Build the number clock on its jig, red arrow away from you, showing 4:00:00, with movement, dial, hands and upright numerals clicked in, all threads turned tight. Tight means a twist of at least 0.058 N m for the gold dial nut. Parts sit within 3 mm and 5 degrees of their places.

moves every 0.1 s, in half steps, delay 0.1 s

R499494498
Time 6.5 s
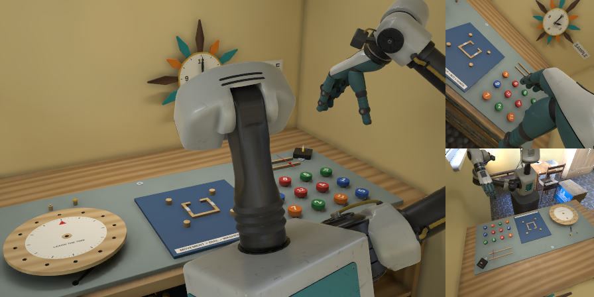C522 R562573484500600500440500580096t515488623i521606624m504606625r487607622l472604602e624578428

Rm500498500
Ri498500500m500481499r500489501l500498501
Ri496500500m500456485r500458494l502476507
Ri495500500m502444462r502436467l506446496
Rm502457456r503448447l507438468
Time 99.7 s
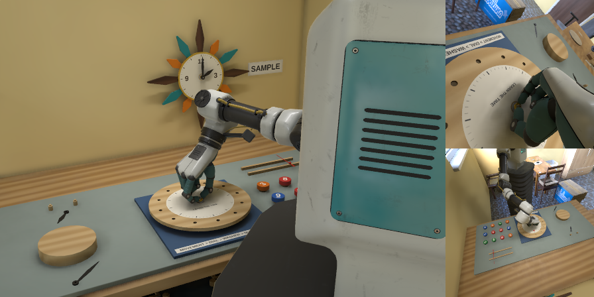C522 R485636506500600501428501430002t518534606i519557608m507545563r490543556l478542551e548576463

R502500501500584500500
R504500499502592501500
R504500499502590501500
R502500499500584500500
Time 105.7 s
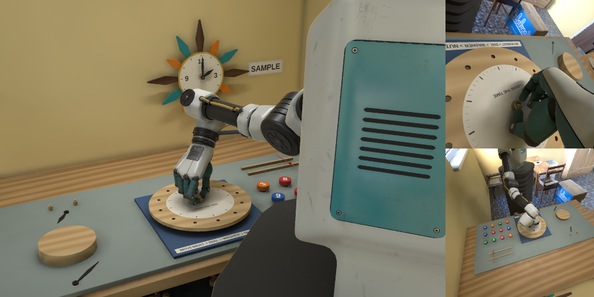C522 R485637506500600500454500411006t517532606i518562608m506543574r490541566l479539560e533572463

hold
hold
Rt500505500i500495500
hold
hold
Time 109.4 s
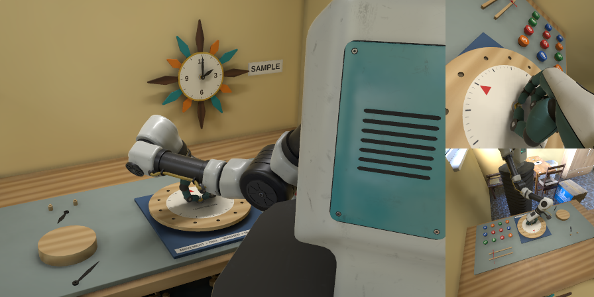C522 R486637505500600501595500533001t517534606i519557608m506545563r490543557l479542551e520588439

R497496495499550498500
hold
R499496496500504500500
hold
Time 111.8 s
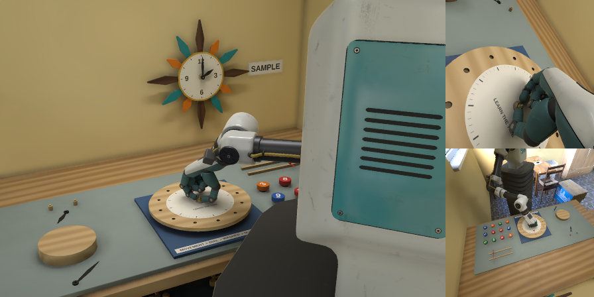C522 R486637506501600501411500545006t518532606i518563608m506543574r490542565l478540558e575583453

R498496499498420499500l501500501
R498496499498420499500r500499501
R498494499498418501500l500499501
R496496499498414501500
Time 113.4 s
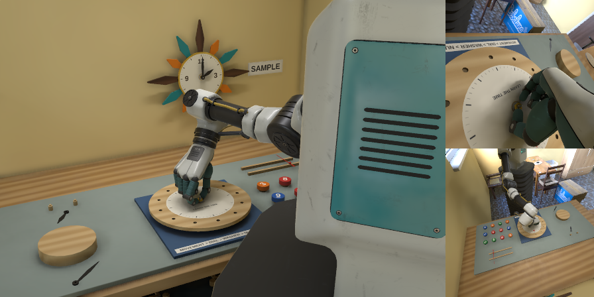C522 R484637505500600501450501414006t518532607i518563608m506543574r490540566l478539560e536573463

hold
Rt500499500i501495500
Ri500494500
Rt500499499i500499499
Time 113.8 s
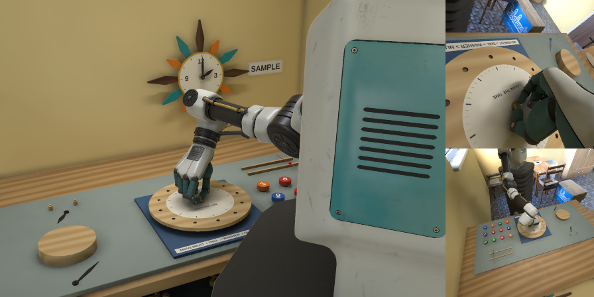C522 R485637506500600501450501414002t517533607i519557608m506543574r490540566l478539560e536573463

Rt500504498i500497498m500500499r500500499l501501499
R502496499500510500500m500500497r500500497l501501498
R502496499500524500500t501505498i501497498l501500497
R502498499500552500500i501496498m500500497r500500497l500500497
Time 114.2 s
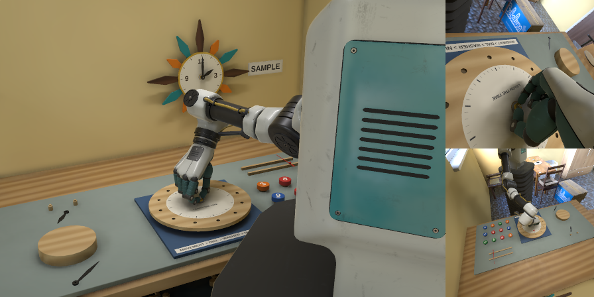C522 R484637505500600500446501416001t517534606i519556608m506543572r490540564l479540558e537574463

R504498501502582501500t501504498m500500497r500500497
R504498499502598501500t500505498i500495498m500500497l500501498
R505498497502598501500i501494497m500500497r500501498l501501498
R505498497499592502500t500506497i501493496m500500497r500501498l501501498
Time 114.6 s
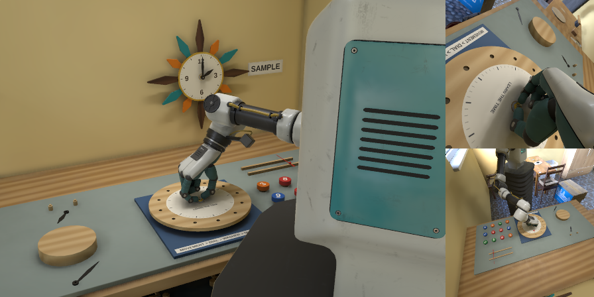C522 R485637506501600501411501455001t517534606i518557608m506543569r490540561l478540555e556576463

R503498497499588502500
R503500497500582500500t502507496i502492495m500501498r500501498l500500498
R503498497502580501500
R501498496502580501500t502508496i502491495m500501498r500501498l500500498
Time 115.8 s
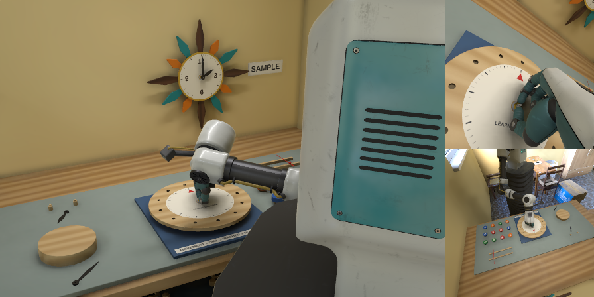C522 R486637506500600500487500599001t518535606i519557608m506545563r490543557l478541551e561596439

R498498493501616498500
R498498493501616498500
R498498493501614498500
R496498493501616498500
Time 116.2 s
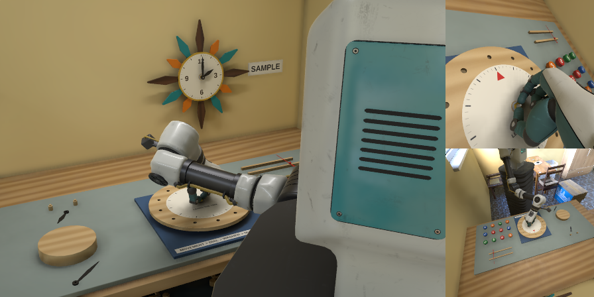C522 R487637505500600500560500580001t518535606i519557608m506545563r490543557l478541551e538597434

R496498493501616498500
R495496495501608498500
R497496495500590500500
R497496495500568500500
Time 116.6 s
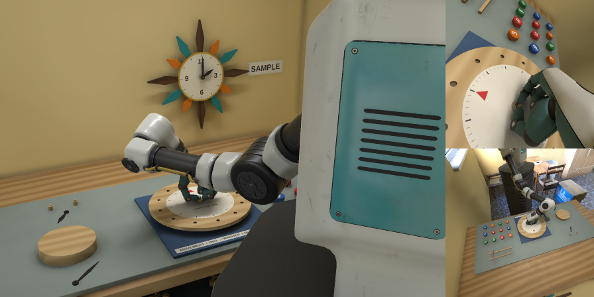C522 R486637505500600501599500517001t518535606i519557608m506545563r490543557l478541551e518586440

R499496496500536500500
hold
Rt501507497i501490494m500501499l500501499
hold
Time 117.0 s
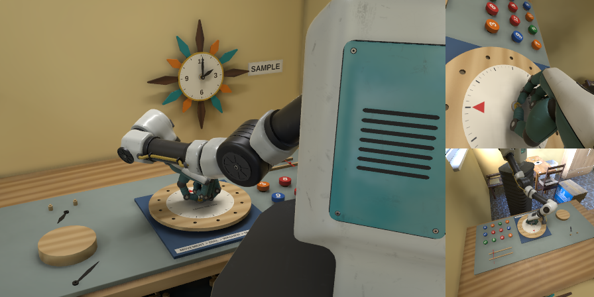C522 R486637504500600501600500495001t518534606i519557608m506545563r490543557l478541551e512579444

Rt501506498i501492495
R499496498500492500500t500503499i501496498m500499500l500499500
R499496498500482500500t500499500i501501500m500499501l500499501
R501498498500450500500t500497500i500503500
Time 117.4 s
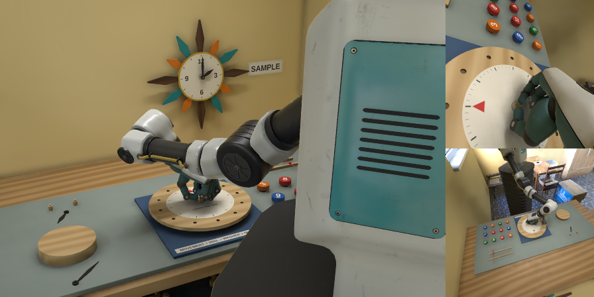C522 R486637504500600500600500498001t518535606i518557608m506545562r490543556l478542551e512580444

R502498499500414500500t500495500i500504500
R504500499500390500500t500498500
R504496501500384500500
R504496501501384498500
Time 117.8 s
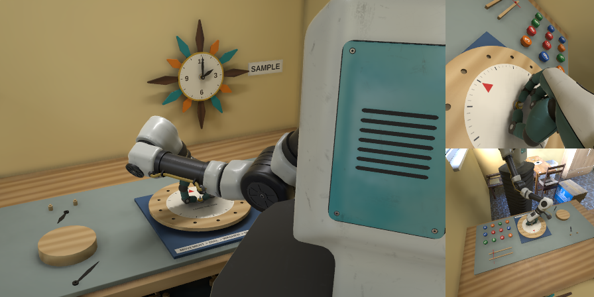C522 R486637505500600500585500553007t518531606i519561608m506544563r490543556l478541551e522590438

R504496501501384498500i500502500m500500501r500500501l501500501
R502498501500384500500m500499505r500499502l500500503
R501496502500384500500i500501499m500498507r500498506l501498505
R499496502500384500500m500499507r500499504l500499503
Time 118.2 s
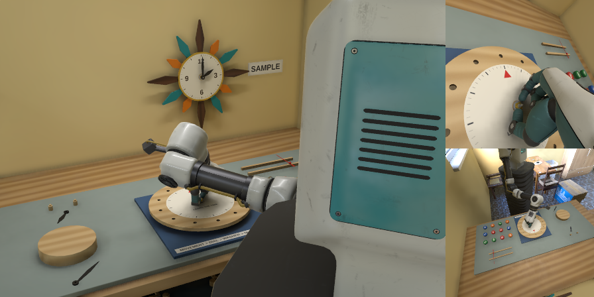C522 R486637505501600500522500597006t518532606i519563608m506544566r490542558l478541553e543598434

R498496501500384500500i499499500m500500506l501498504
R498498499498384501500r500500502
R496498499498384501500l501499503
R496498499498394501500m500501501r500500502
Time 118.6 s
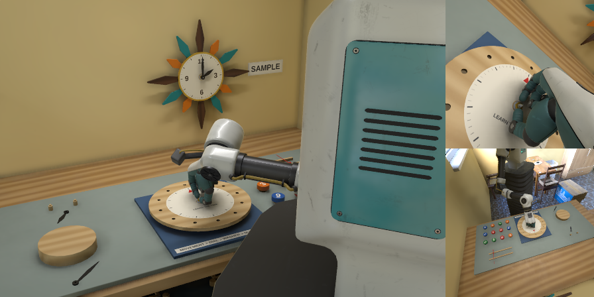C522 R486637506501600501446500584006t518532606i518562608m506543573r490541562l479539558e566593442

R496496501498406501500r500500502
R498496501498412501500l500500501
R498496499498418501500m500500501r500500502
R498496499498420499500r500499501
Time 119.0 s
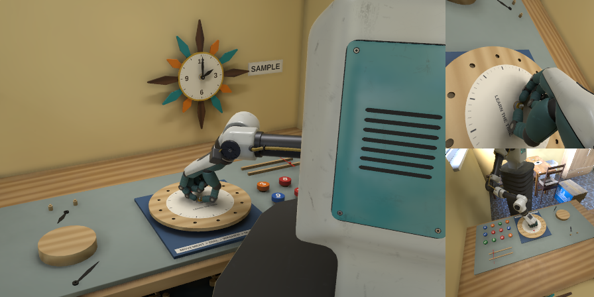C522 R485637506501600501406500534006t518532606i518562608m506544574r490541565l479539559e576581455

R498496499498420499500r500499501
R496496499498416499500
R496496499498416501500
R497496497499410502500
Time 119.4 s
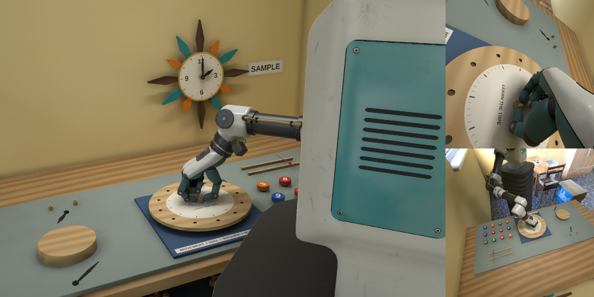C522 R485637506501600501402501480006t518532606i518562608m506543574r490540566l479539560e570576461

R497496495500402500500
R497494495500400500500
R498494493498412499500
R500496494499434498500
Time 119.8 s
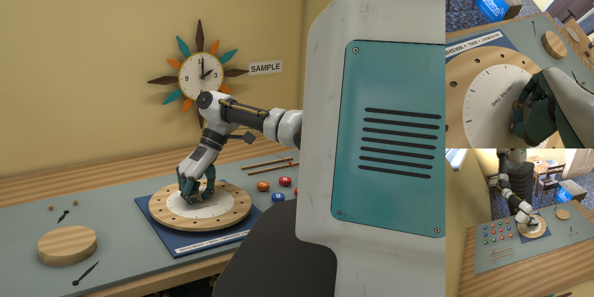C522 R484637506499600501433500426006t518532606i518562608m506543574r490540566l479539560e548576463

R502496492501464498500
R504496495
hold
R503496497501500498500t500500501
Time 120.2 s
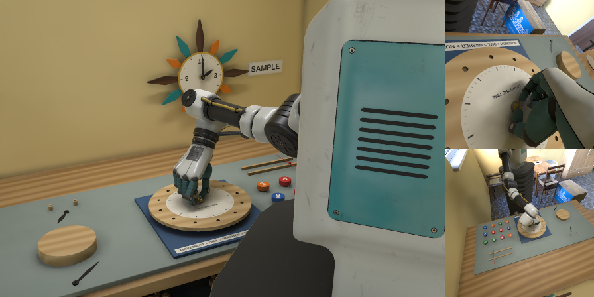C522 R484637505500600500452500412006t518532606i518562608m506543574r490540566l479539560e535573463

hold
hold
Rt500504500i501496500
Rt500505500i501494500
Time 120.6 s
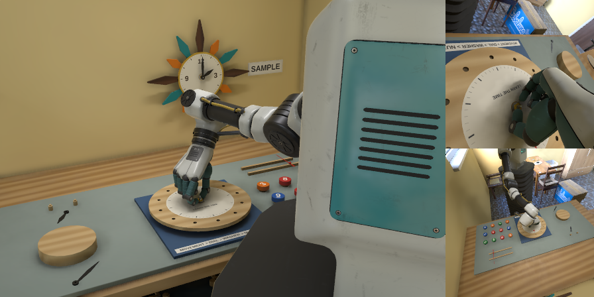C522 R484637505501600500452500412006t518532607i518562608m506543574r490540566l479539560e534573463

Rt500500499
Rt500499499i501494499
Ri501494499
Rt500502499i500498499m500500499
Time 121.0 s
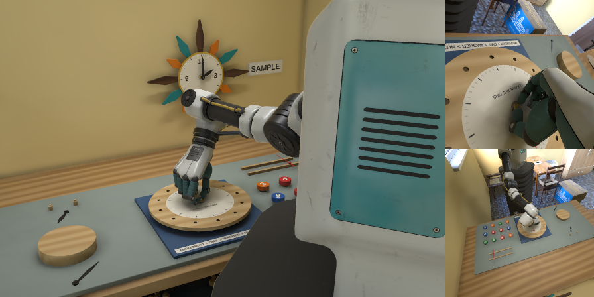C522 R484637505501600500452500412002t518532606i519556608m506544574r490540566l479539560e534573463

Rt500505498i500498498m500500497r500501498l500501498
R502498499500512500500t500506498i500497498r500500497
R502498499500530500500m500500497l501500497
R502498499502560501500t500505498i501494497m500500497r500500497l501500498
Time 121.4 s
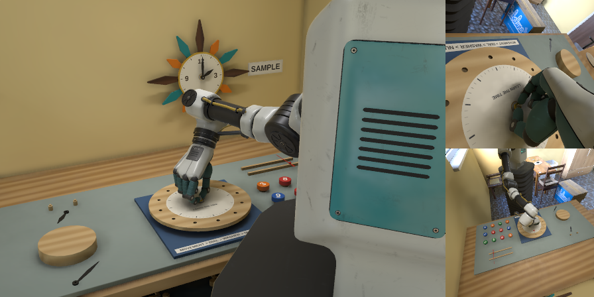C522 R484637506501600500448500415001t518534606i519556608m506544572r490540564l478540558e535573463

R504498499502586501500t500506498m500500497l501500498
R504498499502600501500
R504500499500598500500t501507497i502492496m500500497r500501497l500500498
R505500497499594502500
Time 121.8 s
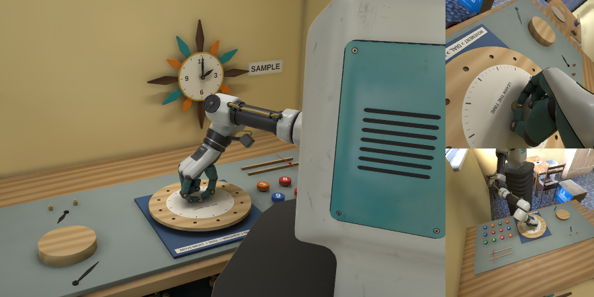C522 R485637506501600501410501456001t517534607i518556608m507544569r491540561l479539556e557576463

R503500497501586502500t502508496i502491495m500500497l500500498
R504500495502584501500i501490494m500500497r499501498l500501498
R504500495502580501500
R504500495499580502500
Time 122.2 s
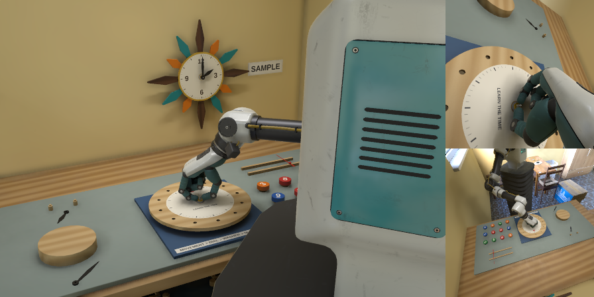C522 R485637506501600500401501513001t517534606i519556609m507544565r490542558l479540553e573576460

R504498495501582502500m500501498r500501498l500501498
R504500495502590501500
R502500494502600499500
R502500494500608500500
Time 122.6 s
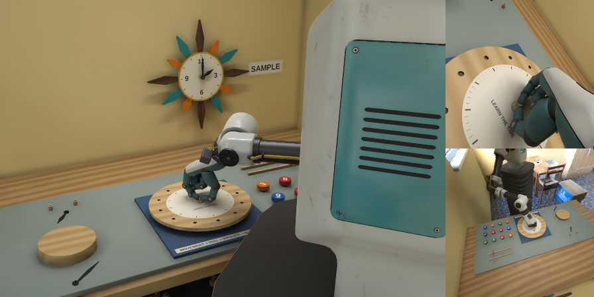C522 R486637506500600500423500564001t518534606i518556609m507545563r490543556l478541551e575583452

R502500492500612500500
R502498492502616501500
R500498492502616499500
R500498492502616499500
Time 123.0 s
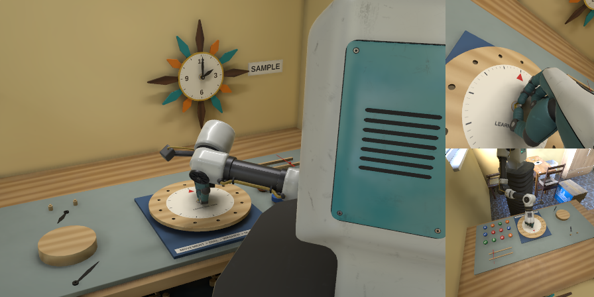C522 R486637506500600500489500599002t518534606i518556609m507545563r490543556l478541551e560596439

R498498491501614498500
R498498491500614500500
R498498493500616500500
R496498493501616498500
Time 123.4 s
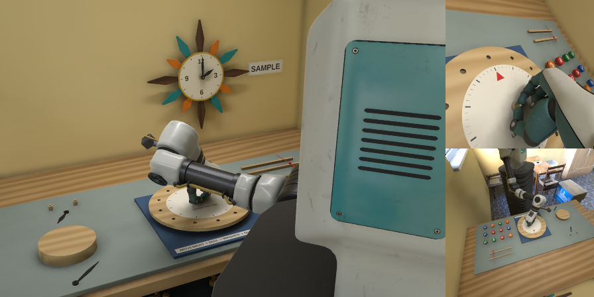C522 R487637505499600500561500579002t518534606i518556609m507545563r490543556l478541551e537597434

R496498493501616498500
R495498495501608498500
R495498495500592500500
R497496495500566500500
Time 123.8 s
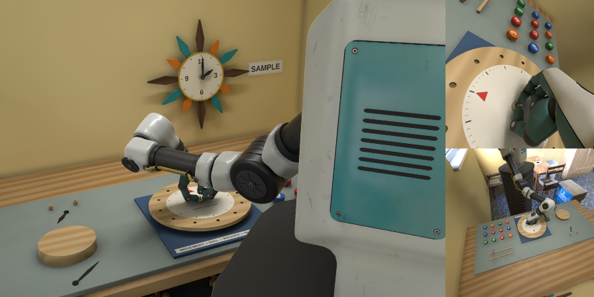C522 R486637505500600500599500516002t518534606i518556609m507545563r490543556l478541551e517586440

R497496495500534500500
hold
hold
R499498498500490500500t501506497i502492495
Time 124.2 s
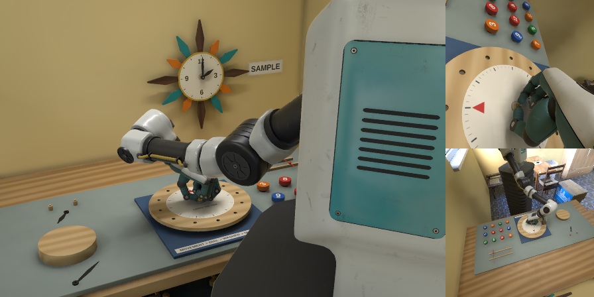C522 R486637504500600500600500494002t518534606i518556609m507545563r490543556l478541551e511579444

R499498498500474500500t500502499i501497498
R501498498500438500500t500499500i500501500
R500498500500402500500t500497500i499503500
R502500501500380500500t500495501i499504500
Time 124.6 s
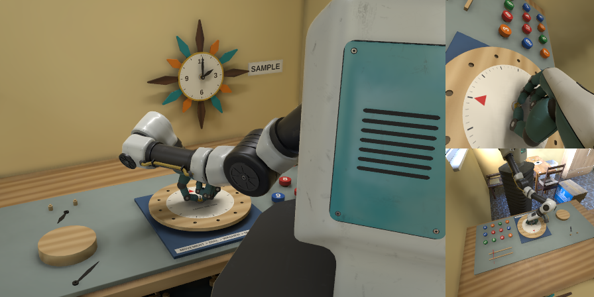C522 R486637505500600500598500521002t518534606i519557608m507545563r490543556l478541551e515583442

R502498501500378500500t500498500
R504498501500376500500
R502496501500374500500
R502496501500376500500i500502500m500499505r500499502l500500503
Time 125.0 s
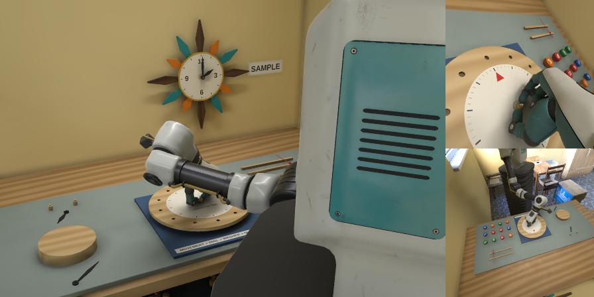C522 R486637505500600500550500586007t518531606i518561608m507545563r490543556l478541551e535596435

R499496502500376500500m500499507r500497503l500499503
R499496502500376500500m500498507r500498506l501497504
R498496499500378500500m500500506r500499504l501498505
R496496499499384502500m500500504r500500503
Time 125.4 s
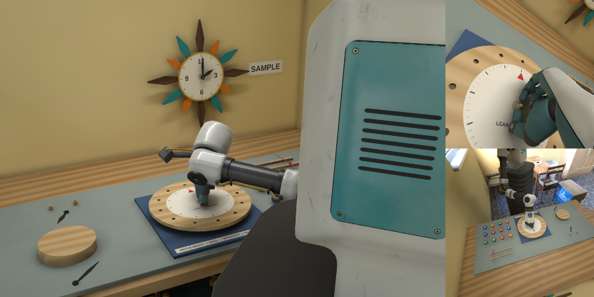C522 R486637506501600500469500595006t518531606i518562608m507543570r490540560l478539555e559596439

R494496498498390501500m500501503r500500502
R494496498498398501500r500500502l500500502
R496496499499410502500r500500502
R496496499499418502500m500500501r500500502
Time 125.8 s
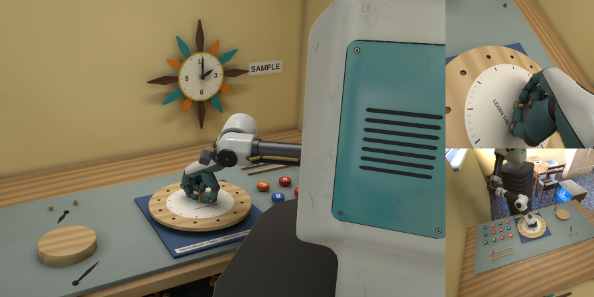C522 R486637506501600500414501551007t518531606i518563608m507544573r490540564l479539558e575584452

R499496498498420501500r500500502
R497496497498420499500
R499496498498420499500
R497496497500418500500
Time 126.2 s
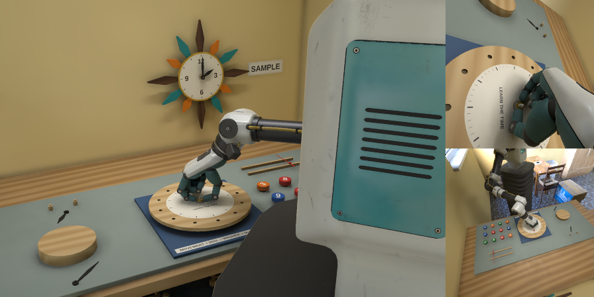C522 R485637506501600501400501499007t518531606i518563608m507544574r490540566l478539559e573576460

R497496497500412500500
R495496495499408502500
R497496495498404499500
R497496495498406499500
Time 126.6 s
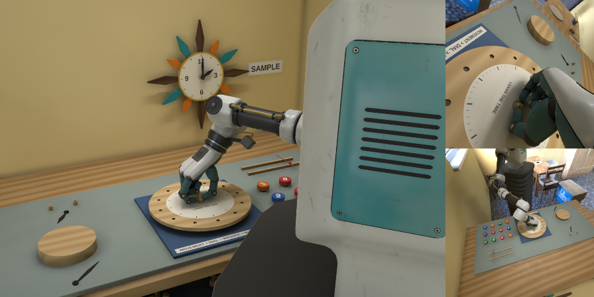C522 R485637506500600501417500444007t518531606i518563608m507544574r490540566l478539559e558576463

R498494493498434499500
R500494492500470500500
hold
R505496497
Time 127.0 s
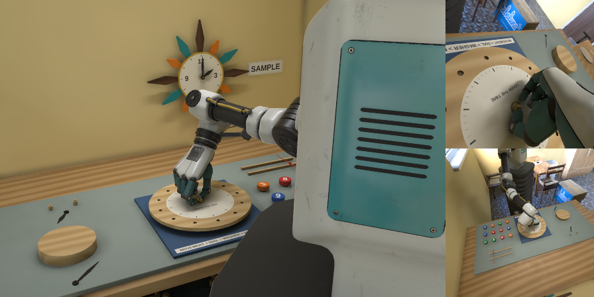C522 R484637505500600500445500417007t518531606i518563608m507544574r490540566l478539559e539574463

hold
hold
Rt500505500i501494499
hold
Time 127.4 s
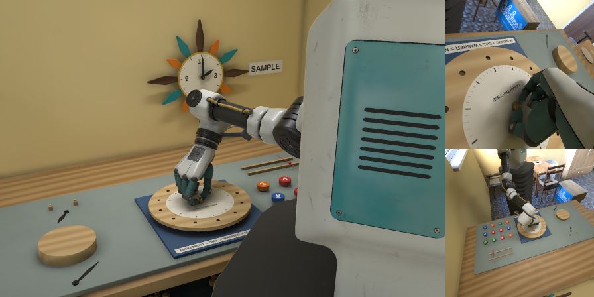C522 R484637505500600500444500417007t518531606i518563608m507544574r490540566l478539559e539574463

Rt499501500i500495500
Rt499498500i500495500
Rt500498500
Rt500501499i500499499
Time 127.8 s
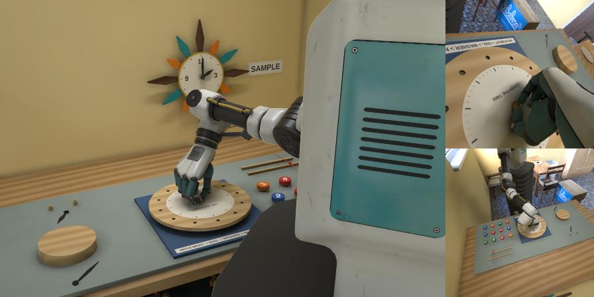C522 R484637505500600500444500417003t517532607i519556608m507544574r490540566l478539559e539574463

Rt501505498i501498498m500500498r500500498l500501499
Rm500500497r500500497l501501498
R502496499500508500500t501505498i501497498
R501498496501522498500i500496498m500500497r500501498l500500498
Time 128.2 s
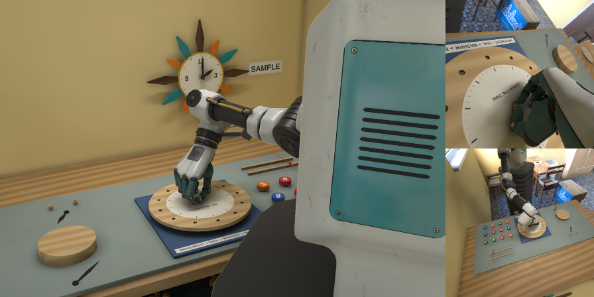C522 R484637506500600500444500417002t518534606i519556608m507544572r490540564l479540558e539574463

R502498499502546499500i500495498m500500497r500501498l500500498
R502498499502576501500t500505498i501494497m500500497r500500497l500500498
R504498499502594501500
R505498497499596502500t500506497i501493496m500500497r500501497l500501498
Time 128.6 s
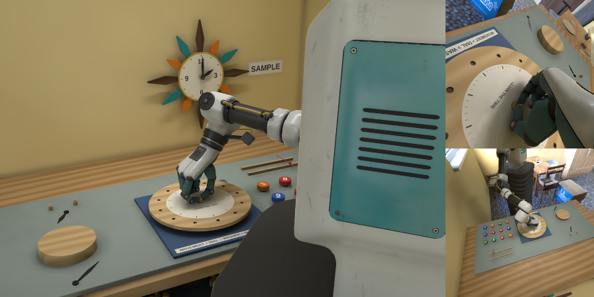C522 R485637506501600501418501443001t518534606i519557608m507544568r490541561l479540555e551576463

R505500497499590502500
R503500497499584502500t501507496i502491495m500500497l500501498
R503500497500582500500t501508496m500501498r499501498l500501498
R503498497502582501500
